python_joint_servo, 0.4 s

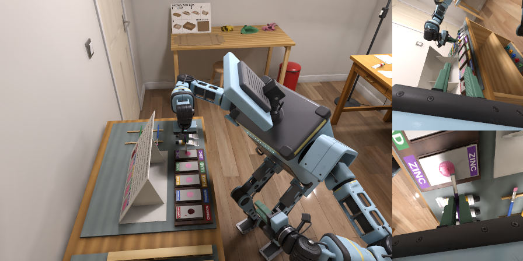R joints 137 68 -90 132 -80 105 3, 381 -324 88, -9 -16 -98, 87 -49 0, 8. L joints 70 72 -24 114 -29 71 -149, 416 231 192, -13 -97 -21, -12 22 -97, 28. Torso joints 258. Base. Camera 887 565 972, -42 -65 -63, -83 55 -1
right.servo_j([2.393, 1.193, -1.579, 2.298, -1.396, 1.839, 0.054])
right.gripper.move(0.008)
left.servo_j([1.224, 1.250, -0.419, 1.994, -0.502, 1.240, -2.604])
left.gripper.move(0.028)
torso.move(0.258)
base.move(0.000, 0.000, 0.000)

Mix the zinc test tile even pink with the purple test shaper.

right.servo_j([2.428, 1.214, -1.610, 2.362, -1.377, 1.825, 0.095])
right.gripper.move(0.007)
left.servo_j([1.224, 1.250, -0.419, 1.995, -0.503, 1.239, -2.604])
